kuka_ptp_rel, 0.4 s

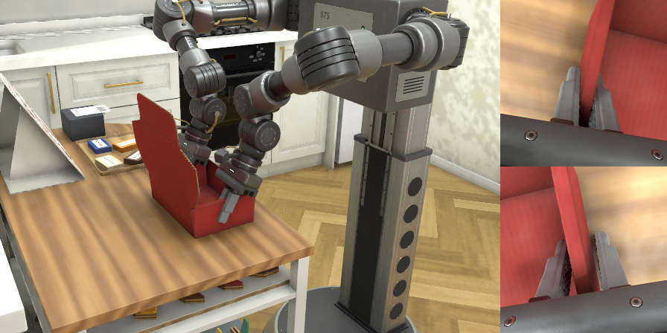R joints 92 13 -121 106 -61 -31 2, 541 -120 24, 43 -1 -90, -2 -100 0, 24. L joints 95 11 -123 106 -59 -32 2, 549 107 39, 48 -1 -88, -2 -100 0, 9. Torso joints 782. Base. Camera 1123 1066 657, -51 -76 -41, -83 56 1

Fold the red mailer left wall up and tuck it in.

R: PTP_REL {A1 -0.01, A2 -0.01, A3 0.00, A4 -0.08, A5 0.04, A6 0.06, A7 -0.08}
L: PTP_REL {A1 -1.51, A2 0.02, A3 -0.55, A4 -1.22, A5 1.39, A6 -1.00, A7 -1.71}
L: GRIP(8.2)
